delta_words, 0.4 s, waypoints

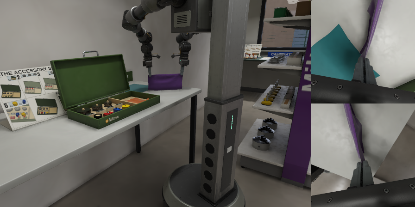R 203 259 1611, -9 99 10, -8 -11 99, 2. L -51 260 1589, 8 99 11, 9 11 -99, 2. Base. Camera 391, -1 30 95, 100 2 0

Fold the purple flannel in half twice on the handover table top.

R right 2 down 9 near 25 tipaway 1 close 2 L right 2 down 8 near 26 tipaway 1 close 2 B500500500
